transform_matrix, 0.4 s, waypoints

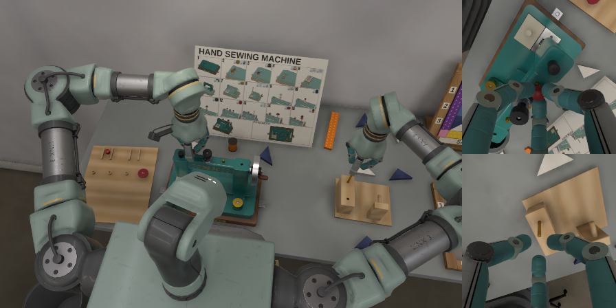R 487 -375 157, 0 0 -100, -82 -57 -1, 22, tips 0 -19 146, 17 10 146, -16 9 146. L 425 85 224, 0 0 -100, 42 91 0, 10, tips 0 12 146, 12 -7 146, -11 -6 146. Base. Camera -129 -91 1047, 56 7 -83, 14 -99 1
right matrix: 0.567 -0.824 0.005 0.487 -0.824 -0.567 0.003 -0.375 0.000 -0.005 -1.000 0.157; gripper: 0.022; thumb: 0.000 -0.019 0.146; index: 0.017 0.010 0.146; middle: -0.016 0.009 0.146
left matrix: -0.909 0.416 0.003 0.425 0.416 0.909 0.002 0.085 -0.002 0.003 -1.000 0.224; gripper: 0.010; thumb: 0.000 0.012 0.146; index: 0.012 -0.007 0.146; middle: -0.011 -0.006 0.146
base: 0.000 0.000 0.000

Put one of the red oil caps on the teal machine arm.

right matrix: 0.567 -0.824 0.006 0.487 -0.824 -0.567 0.003 -0.375 0.001 -0.006 -1.000 0.157; index: 0.016 0.010 0.146; middle: -0.015 0.009 0.146
left matrix: -0.909 0.416 0.003 0.424 0.416 0.909 0.002 0.084 -0.002 0.003 -1.000 0.209; gripper: 0.000; thumb: 0.000 0.004 0.142; index: -0.001 -0.001 0.139; middle: 0.002 0.001 0.139
